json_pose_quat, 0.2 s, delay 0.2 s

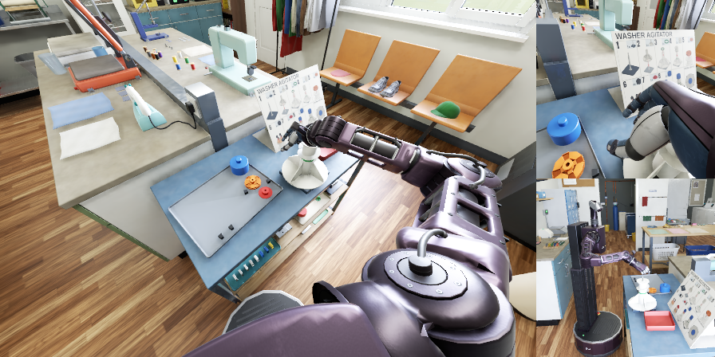R 544 -254 1015, 30 50 -81, 89 -46 4, 23, tips 13 15 104, 12 64 105, 6 37 62, -8 34 55, -18 33 50. Base. Head -22 51. Camera 121 -31 1422, 58 -23 -78, -37 -93 0
{"arm": {"position": [0.544, -0.254, 1.015], "rotation": [0.144, -0.811, -0.499, -0.271], "gripper": 0.023, "thumb": [0.013, 0.015, 0.104], "index": [0.012, 0.064, 0.105], "middle": [0.006, 0.037, 0.062], "ring": [-0.008, 0.034, 0.055], "little": [-0.018, 0.033, 0.050]}, "base": [0.000, 0.000, 0.000], "head": [-0.376, 0.898]}

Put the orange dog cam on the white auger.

{"arm": {"position": [0.566, -0.178, 0.921], "rotation": [0.157, -0.808, -0.502, -0.264], "ring": [-0.009, 0.034, 0.054], "little": [-0.018, 0.033, 0.049]}}
